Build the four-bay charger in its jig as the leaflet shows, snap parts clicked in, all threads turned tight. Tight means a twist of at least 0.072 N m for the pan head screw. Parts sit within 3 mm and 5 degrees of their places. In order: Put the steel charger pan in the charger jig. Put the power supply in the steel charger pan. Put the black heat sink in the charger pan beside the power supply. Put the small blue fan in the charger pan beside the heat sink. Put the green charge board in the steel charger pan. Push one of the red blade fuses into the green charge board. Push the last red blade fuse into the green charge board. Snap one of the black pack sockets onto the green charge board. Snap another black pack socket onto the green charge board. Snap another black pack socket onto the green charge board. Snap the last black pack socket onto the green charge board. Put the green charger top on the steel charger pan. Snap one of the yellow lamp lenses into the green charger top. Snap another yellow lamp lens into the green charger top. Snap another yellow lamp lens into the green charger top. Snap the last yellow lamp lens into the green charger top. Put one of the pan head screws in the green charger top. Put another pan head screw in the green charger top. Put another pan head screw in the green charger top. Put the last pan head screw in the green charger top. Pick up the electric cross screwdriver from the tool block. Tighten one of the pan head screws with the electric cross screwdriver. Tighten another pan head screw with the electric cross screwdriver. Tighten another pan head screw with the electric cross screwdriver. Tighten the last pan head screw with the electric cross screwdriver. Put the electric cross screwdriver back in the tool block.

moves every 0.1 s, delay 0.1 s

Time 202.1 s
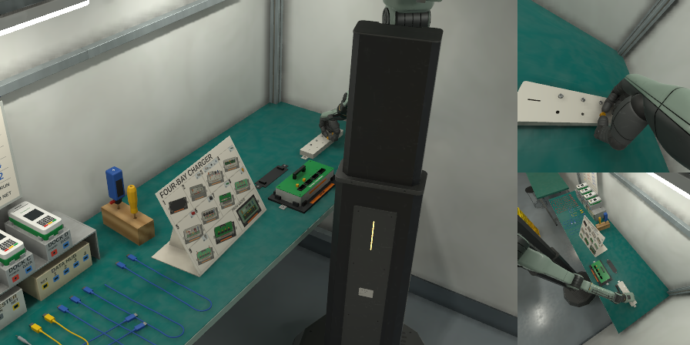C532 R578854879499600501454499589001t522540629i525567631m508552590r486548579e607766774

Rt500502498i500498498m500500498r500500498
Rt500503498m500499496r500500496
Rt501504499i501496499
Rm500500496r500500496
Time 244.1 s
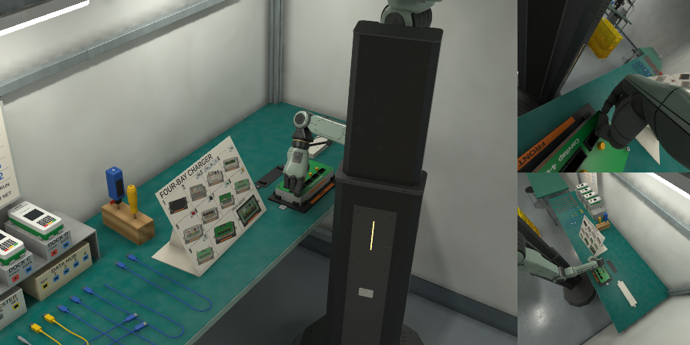C532 R541846761494600499474498403000t523543628i525564630m508554576r486552568e609775735

R500500500
hold
R499499501
R500499501t500507497m500500499
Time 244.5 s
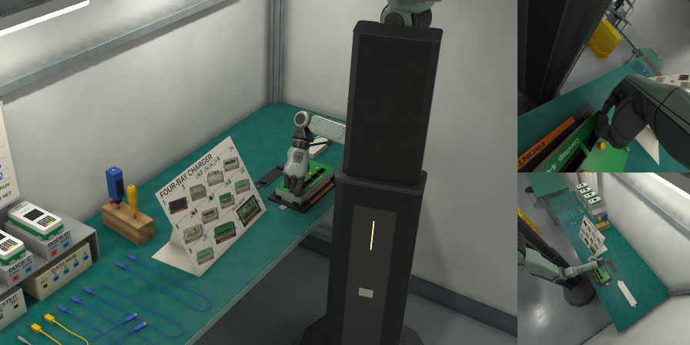C532 R541846761494600499474497403000t523544628i525564630m508554576r486552568e609775735

R501500501t500506497i501494497
R501501501t500507497i501493497
R501502501i502492496
R500503500
R500504500
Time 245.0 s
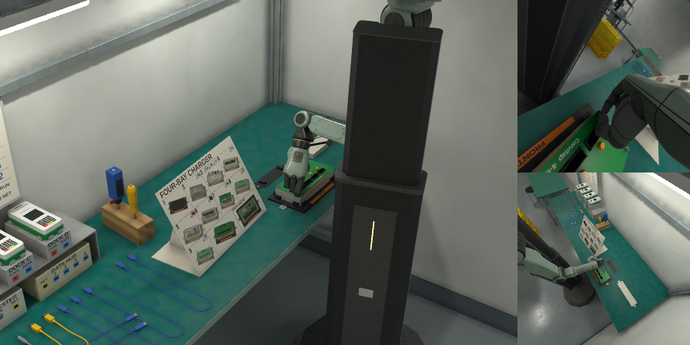C532 R541846761494600499474497403000t523544629i525565631m508554575r486552568e609775735

hold
hold
R500502500
R501502500
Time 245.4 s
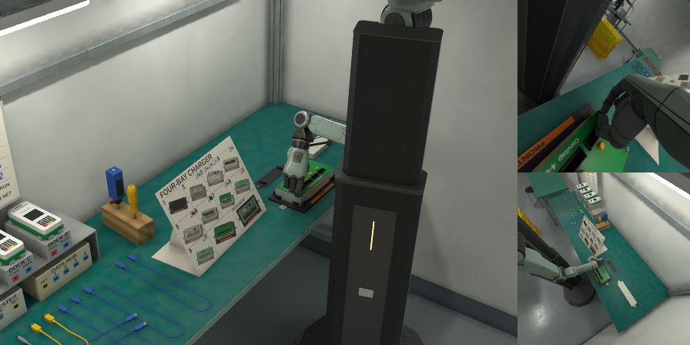C532 R540846761494600499474498403000t522543629i526564630m508554575r486552568e609775735

R502501500
R503500500
hold
R502499499t502508496i500493496
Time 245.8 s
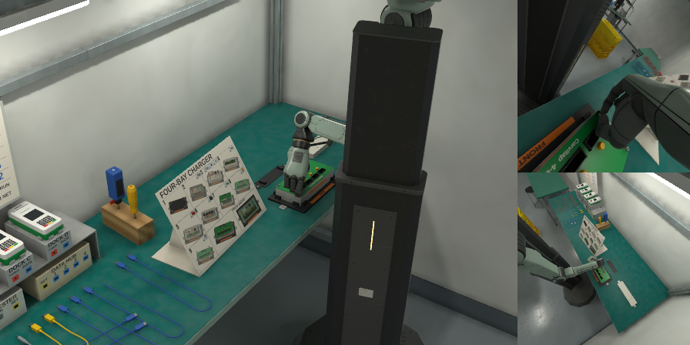C532 R541846761494600499474498403000t522544629i526564631m508554575r486552568e609775735

R501500499
R500501499
R500502499t502507496i501494497
Rt502506497i501495498
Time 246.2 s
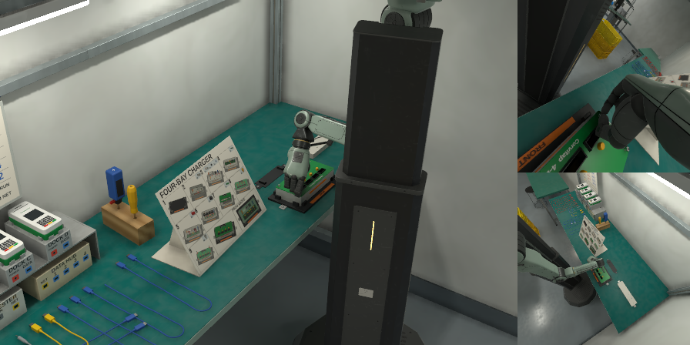C532 R541846761494600499474498403000t522543629i525564630m508554575r486552568e609775735

R500503500t502507496i501495497
R499503499t502508496i501494497
R499501498
R498500499
